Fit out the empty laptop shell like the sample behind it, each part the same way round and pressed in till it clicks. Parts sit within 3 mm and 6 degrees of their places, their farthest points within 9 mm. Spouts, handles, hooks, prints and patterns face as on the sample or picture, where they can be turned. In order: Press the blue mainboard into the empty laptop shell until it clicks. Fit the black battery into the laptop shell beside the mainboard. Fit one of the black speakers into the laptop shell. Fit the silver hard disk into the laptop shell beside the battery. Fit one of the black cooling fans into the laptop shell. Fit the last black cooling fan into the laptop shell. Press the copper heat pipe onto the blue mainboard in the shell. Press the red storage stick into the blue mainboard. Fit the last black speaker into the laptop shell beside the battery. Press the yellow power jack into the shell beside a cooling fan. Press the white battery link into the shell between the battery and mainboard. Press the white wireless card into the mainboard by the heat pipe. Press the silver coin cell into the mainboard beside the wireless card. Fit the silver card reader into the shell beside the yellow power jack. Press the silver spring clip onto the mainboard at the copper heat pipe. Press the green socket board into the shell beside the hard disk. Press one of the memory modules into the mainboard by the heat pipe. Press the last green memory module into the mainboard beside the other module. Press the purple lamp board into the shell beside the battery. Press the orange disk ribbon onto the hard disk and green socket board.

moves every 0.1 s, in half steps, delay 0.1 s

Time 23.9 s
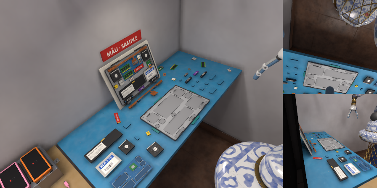C542 R612617379500600499417500444142t500418647i571541647m429541647e599526305

hold
B503499503
B511496511
B521492522
B530489532
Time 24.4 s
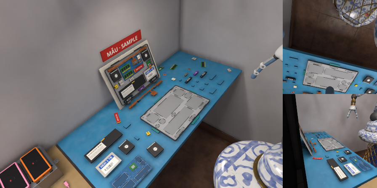C542 R610617382500600500419500442142t500418647i571541647m429541647e598526306

B537487538
B541485542
B542485543
B539486541
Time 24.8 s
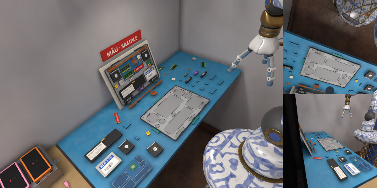C542 R595617400500600500426500433142t500418647i571541647m429541647e593526322

B534488535
B526490527
B516494517
hold
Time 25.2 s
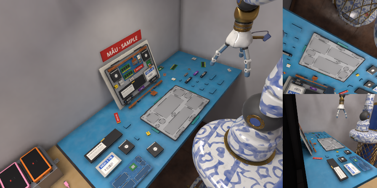C542 R581618414500600499433500426142t500418647i571541647m429541647e586526337

hold
hold
hold
hold
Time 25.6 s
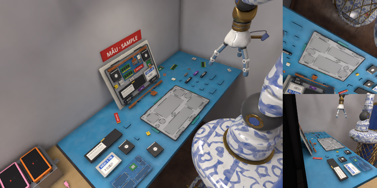C542 R580617414500600500433500425142t500418647i571541647m429541647e585526338

hold
R493504501500504500500t500503500i497499500m503498500
R483510502500510500500t500509500i493496500m507496500
R469516501500518500500t500512500i490494500m510494500
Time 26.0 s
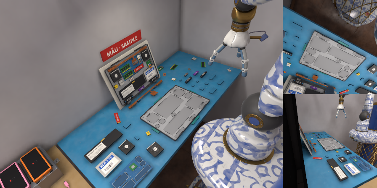C542 R579618414500600500432500427142t500420647i569540647m431540647e585526338

R456522499500522500500t500510500i491494500m509495500
R441530497500524500500t500502501i499499501m502499501
R427536494500526500500t500506502i489494502m511494502
R417538489501526501500t500498499i498499499m502499499
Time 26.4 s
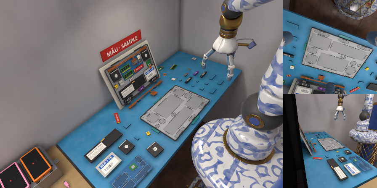C542 R568624414501600499420500440124t500430648i561535648m440535648e582526341

R414538483500524503500t500501499i499500499
R412536475500526503500i503502499m498501499
R411538468501526501500t500511501i488493501m512493501
R410538460501524501500t500502500i500500499m499500500
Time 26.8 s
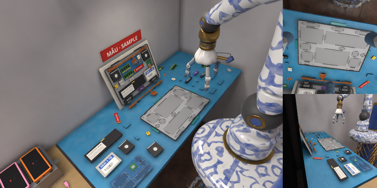C542 R549632409501600500410500457117t500432647i557533647m443533647e576526346

R413538455500524503500
R415536448500526503500t500496499
R419536441500526503500m497502499
R425538436500524503500
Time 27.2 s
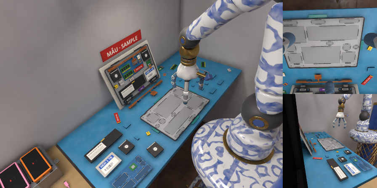C542 R531641399501600500403501475115t500434647i557533646m443533647e569526348

R431538433499524501500
R438538432499526501500
R444536432500526503500
R451536431500524503500
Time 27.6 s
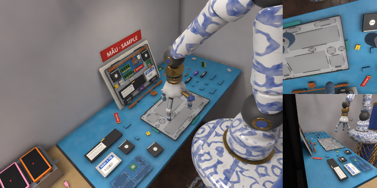C542 R516649384501600500400501494116t500434647i557533646m442533647e561527350

R458538430499524501500
R462538435499524501500
R462538440500524503500
R451536447500526503500
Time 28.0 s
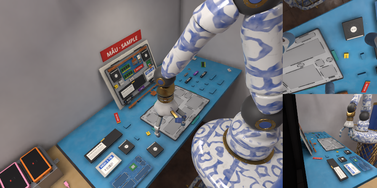C542 R507658370501600501401501512116t500434647i557533646m442533647e552529349

R438536453499526501500
R431538457499524501500
R430538459499524501500e430532477
R431536457499526501500
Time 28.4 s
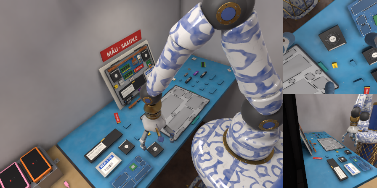C542 R494666359501600501405500531116t500434647i557533646m442533647e538534347

R430538456500526503500
R431538457500524503500
R431536457500524503500
R431536457500524503500
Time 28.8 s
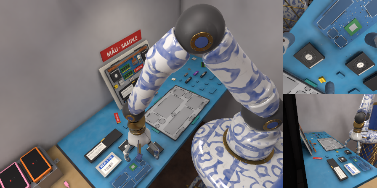C542 R479675350501600501413500549116t500434647i557533646m442533647e524543340

R434536457499526501500
R444532465499526501500
R454524474500524503500
R470516482500518503500
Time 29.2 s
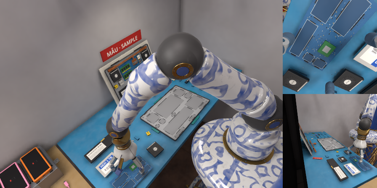C542 R465682341501600500424500565116t500434647i557533646m442533647e513553333

R481510488500510500500
R490504495500504500500
R497500500
hold
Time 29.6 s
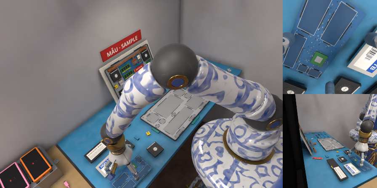C542 R462684339501600501429500570116t500434647i557533646m442533647e510557330

hold
R503506497
R507514496
R507518496
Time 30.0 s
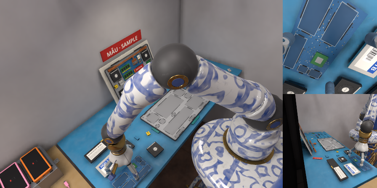C542 R462685339500600501429500570116t500434647i557533646m442533647e510557330

R507520496497500500500
R506516497
R501512499
R501508499
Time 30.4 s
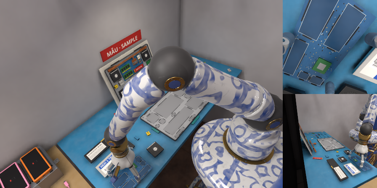C542 R463689338500600499429501570116t500434647i557533646m442533647e509559331

R500504500
hold
R500502500
Rt500505500i497498500m503499500
Rt500511500i492495500m507496500
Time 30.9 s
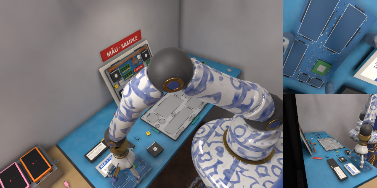C542 R463690338501600499429501570116t500434647i557533646m443533647e508559331

Rt500513500i489493500m511494500
Ri489493500m511494500
Rt500497500i489493500m511493500
Rt500498501i497497501m502498501
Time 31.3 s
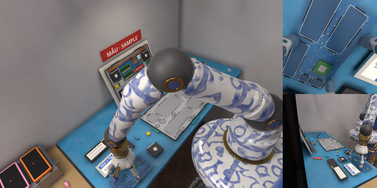C542 R463690338501600499429501570101t500439646i549530646m451530646e508559331

Rt500503501i494495501m506495501
Rt500513500i488492499m513492499
Rt500514499i486491498m515491498
hold
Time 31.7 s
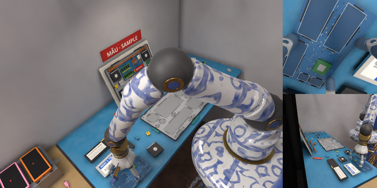C542 R463690338500600499429501570094t500438647i543527647m456528647e508559331

Rt500514500
hold
Ri491491499
hold
R500496500
R501488501
R508480512
R514474525
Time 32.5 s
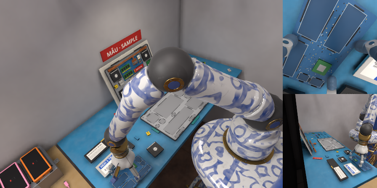C542 R463689338500600499429501570091t500438646i541528646m459528646e509559331

R522470545
R530470562
R539478581500498500500
R547486596
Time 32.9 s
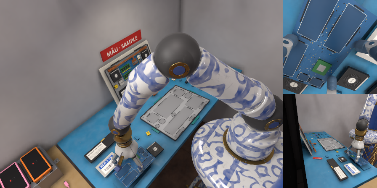C542 R468683347500600499429500570091t500438646i541528646m459528646e513553337

R551492600
R551492600
R551494600501498499500
R552496601
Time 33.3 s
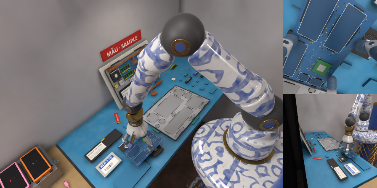C542 R478681368500600499428500570091t500438646i541528646m459528646e518549350

R551498603
R552498601
R551500600
R551502600500498500500
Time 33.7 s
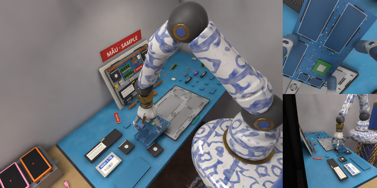C542 R490680390500600499428500569091t500438646i540528646m459528646e523548364

R551504600
R552506601
R549508601
R548512597
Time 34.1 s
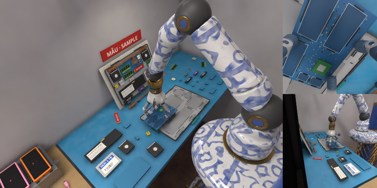C542 R501681412499600499427500568091t500438646i540528646m459528646e529550379

R541514584
R534516567501498499500
R525512545
R514508528
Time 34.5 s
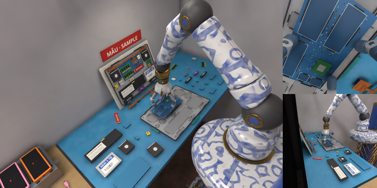C542 R510685431500600499427501568090t500438646i540528646m459528646e534556390

R506504513501500501500
hold
hold
hold
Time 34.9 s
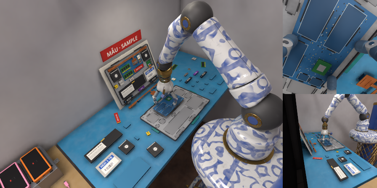C542 R512686435499600499426500567090t500438646i540528646m459528646e535557393

hold
R501506499
R500512497
R500514497
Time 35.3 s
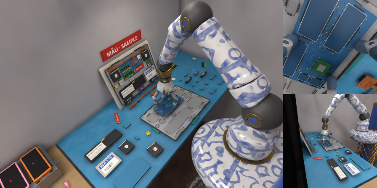C542 R512687434499600499426500568090t500438646i540528646m459528646e535558393

R500510500
R500506500
R500504500t500513500
Rt500509500i497495500m503495500
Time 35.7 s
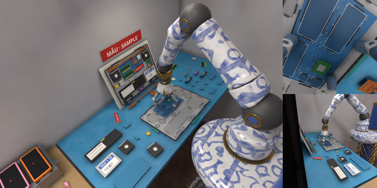C542 R512689434499600499426500568090t500438646i540528646m459528646e534559394

R501500499t500502501i508501501m492501501
R501496499t500497501i515505501m485505501
R500492500500500497500t500496500i517506500m484505500
R500492500i511504499
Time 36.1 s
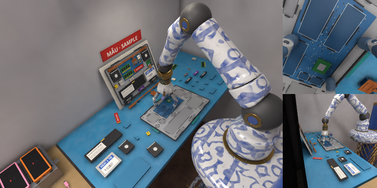C542 R512688434499600499426500568104t500437647i550530648m450530647e535559394

Ri504501499
hold
Rt500509500i498499500m502498500
Rt500515500i493496500m507496500
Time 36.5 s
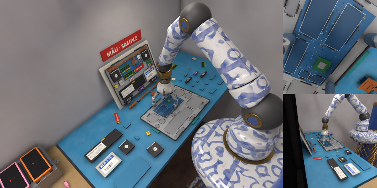C542 R512688434500600500426500568114t500435646i556532647m443533647e534558393

Ri489494500m511494500
Rt500506500i489494500m511494500
Ri489494500m510494500
Rt500501500i490494500m510494500
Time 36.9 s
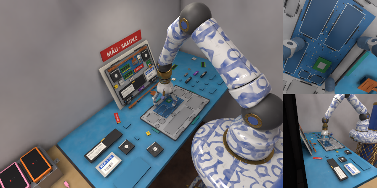C542 R512688434500600500426500568088t500449646i546526647m454527647e534558393

Rt500504500i490494500m510494500
Rt500507500i496497500m504497500
Rt500511500i496498500m504497500
Rt500503500i496498499m504498499
